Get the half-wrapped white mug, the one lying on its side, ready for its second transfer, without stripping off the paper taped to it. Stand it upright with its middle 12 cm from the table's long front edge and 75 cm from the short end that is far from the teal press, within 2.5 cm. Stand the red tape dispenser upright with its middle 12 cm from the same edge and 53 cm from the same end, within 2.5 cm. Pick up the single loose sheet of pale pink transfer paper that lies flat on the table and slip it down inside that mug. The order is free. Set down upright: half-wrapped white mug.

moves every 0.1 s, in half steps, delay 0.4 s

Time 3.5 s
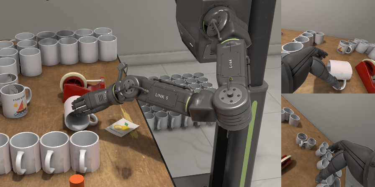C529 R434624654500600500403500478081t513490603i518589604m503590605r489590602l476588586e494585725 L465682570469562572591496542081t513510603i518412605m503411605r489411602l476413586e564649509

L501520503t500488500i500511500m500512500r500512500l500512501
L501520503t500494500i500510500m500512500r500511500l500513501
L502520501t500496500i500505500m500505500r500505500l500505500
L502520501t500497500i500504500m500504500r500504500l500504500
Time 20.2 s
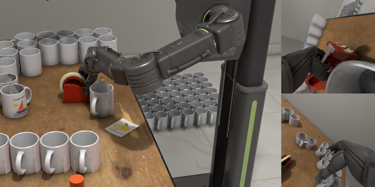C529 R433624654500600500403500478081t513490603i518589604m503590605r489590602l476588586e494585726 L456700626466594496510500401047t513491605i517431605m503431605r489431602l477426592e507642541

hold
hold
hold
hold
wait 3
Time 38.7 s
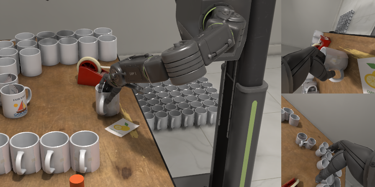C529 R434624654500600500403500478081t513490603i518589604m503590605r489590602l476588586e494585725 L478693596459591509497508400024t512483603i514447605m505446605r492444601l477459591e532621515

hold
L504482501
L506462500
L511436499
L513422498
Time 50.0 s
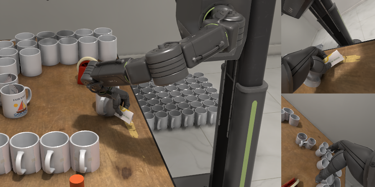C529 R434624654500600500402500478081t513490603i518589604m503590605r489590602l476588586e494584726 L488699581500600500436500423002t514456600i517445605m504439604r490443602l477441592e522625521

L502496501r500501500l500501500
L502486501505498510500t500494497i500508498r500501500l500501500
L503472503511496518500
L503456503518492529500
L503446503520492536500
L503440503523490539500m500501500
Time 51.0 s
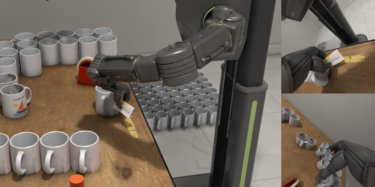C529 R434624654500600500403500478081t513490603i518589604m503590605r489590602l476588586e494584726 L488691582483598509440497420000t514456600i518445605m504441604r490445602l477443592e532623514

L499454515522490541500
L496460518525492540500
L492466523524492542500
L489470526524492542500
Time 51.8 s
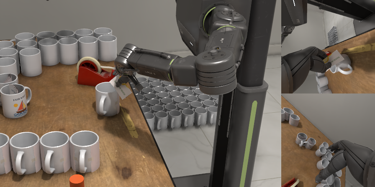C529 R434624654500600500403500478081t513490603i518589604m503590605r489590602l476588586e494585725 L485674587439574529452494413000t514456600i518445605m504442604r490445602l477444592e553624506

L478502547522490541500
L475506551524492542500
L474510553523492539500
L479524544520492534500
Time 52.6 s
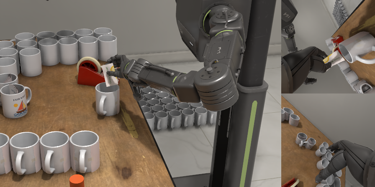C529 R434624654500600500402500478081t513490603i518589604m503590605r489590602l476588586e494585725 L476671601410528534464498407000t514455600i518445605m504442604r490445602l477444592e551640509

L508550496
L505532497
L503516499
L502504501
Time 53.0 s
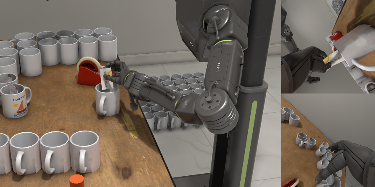C529 R434624654500600500403500478081t513490603i518589604m503590605r489590602l476588586e494585725 L475679604407517534466500406000t514455600i518445605m504442604r490445602l477444592e558660514

hold
hold
hold
hold
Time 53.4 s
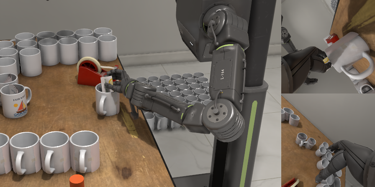C529 R434624654500600500403500478081t513490603i518589604m503590605r489590602l476588586e494585725 L475685603407517534466500406000t514455600i518445605m504442604r490445602l477444592e561664516

Lt500495498i499508498
Lt499506502i499501500m500495501r500495501l500495501
Lt498527506i500488501m500487502r500486501l500486501
Lt499536505i500479500m500483501r500480500l500479499
Lt499537502i500478500m500485500l500484498
Lt500524499i500487499r500489499l501492498
Ll500496498
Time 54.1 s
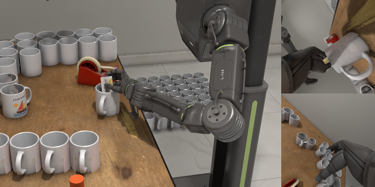C529 R434624654500600500402500478081t513490603i518589604m503590605r489590602l476588586e494585725 L475685603407517533466500406008t514461602i517444605m504437605r490440603l477439593e561664516

hold
hold
Lr500499500l500499500
hold
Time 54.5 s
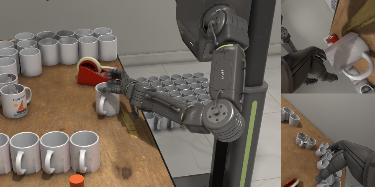C529 R434624654500600500402500478081t513490603i518589604m503590605r489590602l476588586e494585725 L475685603407517533466500406062t513497605i518423605m504423605r490423602l477423591e561664516

hold
hold
hold
L504498499
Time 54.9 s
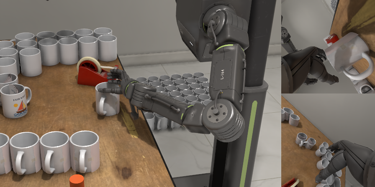C529 R434624654500600500402500478081t513490603i518589604m503590605r489590602l476588586e494585725 L475685603407517533466500406064t513499604i518423605m504422605r490422602l477421590e561664516

L515496494
L530490487e535498495
L545486479
L552484475
L551484475e565488494
L542486480e557494500
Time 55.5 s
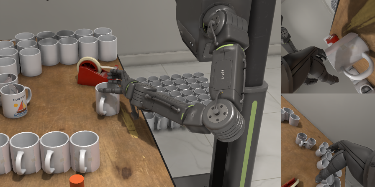C529 R433624654500600500403500478081t513490603i518589604m503590605r489590602l476588586e494585725 L476684603407518533466500406064t513499604i518423605m504422605r489422602l477421590e563664516

L527492488
L515496494
hold
hold
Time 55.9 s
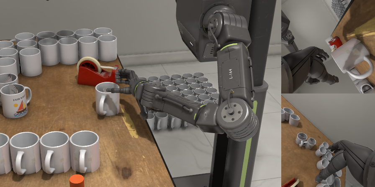C529 R434624654500600500403500478081t513490603i518589604m503590605r489590602l476588586e494584725 L485682598407518533466500406064t513499604i518423605m504422605r489422602l477421590e574661515

hold
hold
L502486501t500505500i500495500m500495500r500495500l500496498
L502470501t500508500i500492500m500492500r500492500l500494497
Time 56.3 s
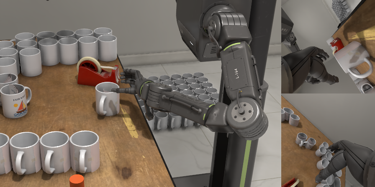C529 R434624654500600500402500478081t513490603i518589604m503590605r489590602l476588586e494584725 L487681597407517533466500406064t513499604i518423605m504422605r489422602l477421590e576661515

L502446501l500494497
L502428501
L502416501
L502416501
L501430503
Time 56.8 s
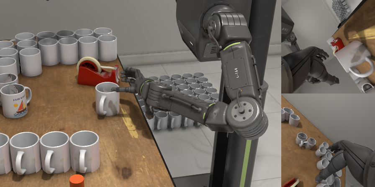C529 R434624654500600500403500478081t513490603i518589604m503590605r489590602l476588586e494584725 L487678597407518533466500406076t513505604i518416605m504417605r489416603l477417588e575658513

L501448503
L501470503e490476492
hold
hold
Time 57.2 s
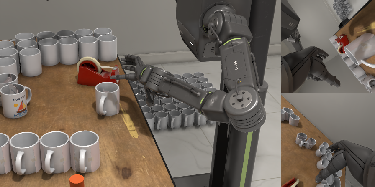C529 R434624654500600500402500478081t513490603i518589604m503590605r489590602l476588586e494584725 L487665597407518533466500406080t513507604i518415605m504415605r489414602l477415587e571647508

hold
hold
hold
hold
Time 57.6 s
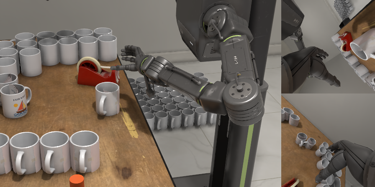C529 R434624654500600500402500478081t513490603i518589604m503590605r489590602l476588586e494584725 L487660597407518533466500406080t513507604i518415605m504415605r489414602l477415587e570644507

hold
hold
hold
hold
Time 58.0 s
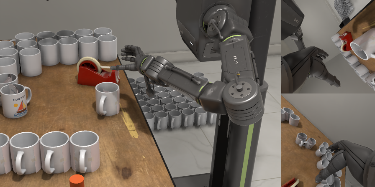C529 R434624654500600500402500478081t513490603i518589604m503590605r489590602l476588586e494584725 L487660597407517533466500406080t513507604i518415605m504415605r489414602l477415587e570644507

hold
hold
hold
hold
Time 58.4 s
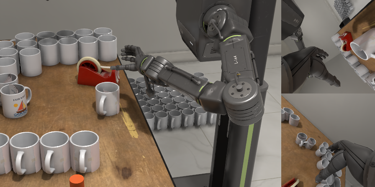C529 R434624654500600500402500478081t513490603i518589604m503590605r489590602l476588586e494584725 L487660597407517533466500406080t513507604i518415605m504415605r489414602l477415587e570644507

done
